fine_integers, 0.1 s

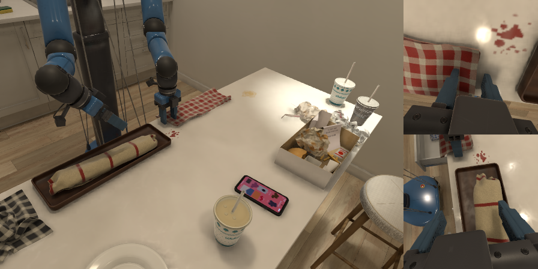R 550 -299 1046, 9 61 -78, 99 -1 10, 94. L 542 -55 934, 1 5 -100, -4 -100 -5, 42. Base. Camera 1194 -635 1560, -49 61 -63, 73 68 9
54962,-29921,104574,-18468,-18989,-7443,9400,54235,-5502,93402,-30935,619,-164,4171,0,0,0

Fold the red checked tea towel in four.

54964,-29924,104567,-18468,-18989,-7443,9400,54259,-5513,93367,-30933,618,-165,3571,-14,-1,0
